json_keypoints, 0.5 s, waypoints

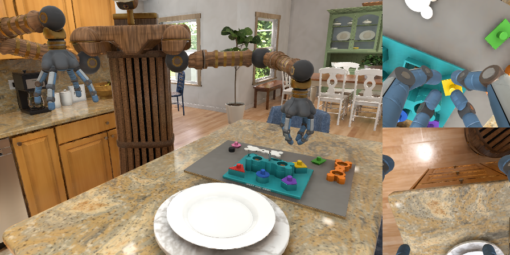R 569 -146 352, 0 0 -100, 0 100 0, 195, tips 0 -110 179, 109 0 179, 0 109 179, -109 0 179. L 504 754 145, 0 -1 -100, -59 81 -1, 28, tips 0 24 179, 23 0 179, 0 -24 179, -24 0 179. Base. Camera 1551 345 543, -95 -2 -31, -1 100 -3
{"right": {"points": [569.4, -145.4, 471.6, 569.2, -253.3, 351.7, 569.2, -37.9, 351.5], "thumb": [0.0, -109.6, 178.9], "index": [109.4, 0.0, 179.0], "middle": [0.0, 109.4, 179.0], "ring": [-109.4, 0.0, 179.0]}, "left": {"points": [503.4, 755.3, 265.1, 489.4, 773.7, 144.9, 517.7, 734.6, 145.3], "thumb": [0.0, 23.8, 178.8], "index": [23.3, -0.3, 179.1], "middle": [0.5, -24.0, 179.3], "ring": [-23.7, -0.1, 178.8]}, "base": [0.0, 0.0, 0.000]}

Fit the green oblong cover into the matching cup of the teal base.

{"right": {"points": [569.9, -145.4, 472.1, 569.5, -253.4, 352.3, 569.5, -38.0, 351.9]}, "left": {"points": [460.3, 889.1, 216.1, 441.3, 903.4, 96.0, 479.7, 873.6, 96.2], "thumb": [0.0, 24.2, 178.7], "index": [23.5, -0.3, 179.1], "middle": [0.5, -24.2, 179.3], "ring": [-23.8, -0.1, 178.8]}}
